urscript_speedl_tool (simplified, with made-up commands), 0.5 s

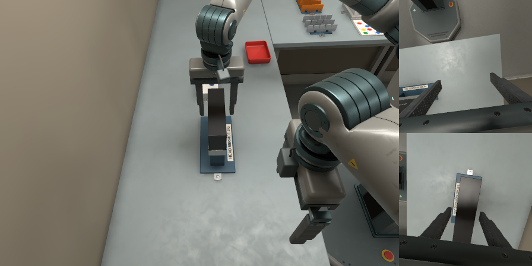R 19 562 512, 0 100 0, -100 0 2, 73. L 146 483 201, 0 100 0, -1 0 -100, 128. Base. Camera 729, -4 79 61, 100 5 0

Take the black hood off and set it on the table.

right: speedl(in_tool([0.000, 0.001, 0.012, 0.00, 0.00, 0.00]), a=5)
right: rq_move(109)
left: speedl(in_tool([0.000, 0.000, 0.000, 0.00, 0.00, 0.00]), a=5)
left: rq_move(0)
set_base([0.000, 0.000, 0.000])
